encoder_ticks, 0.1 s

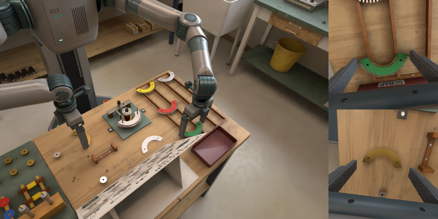R joints 90 48 -99 123 -95 83 -13, 500 -220 54, 0 0 -100, 100 -2 0, 128. L joints 85 24 -93 64 -92 83 -141, 756 200 23, 0 0 -100, 0 100 0, 128. Torso joints 648. Base. Camera 1067 -339 821, -44 48 -76, 66 75 9
3077,2592,923,3453,968,2988,1901,128,3016,2326,984,2771,1004,2991,448,128,648,0,0,2048

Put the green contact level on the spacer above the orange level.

3077,2592,923,3453,968,2988,1901,128,3016,2326,984,2772,1004,2991,451,128,648,0,0,2048
